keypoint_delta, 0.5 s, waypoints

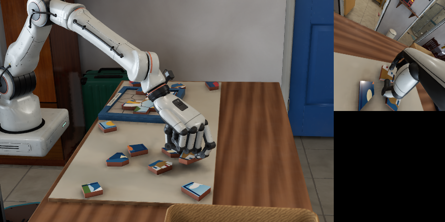R 43 653 1282, 0 100 0, 83 0 -55, 25, tips 24 34 156, 24 96 157, 9 64 90, -14 60 80, -31 59 72. Base. Camera 697, -1 37 93, 100 3 0

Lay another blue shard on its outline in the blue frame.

R490475560519499498482499501t500515495i503485494m500500500r500501499l501500500
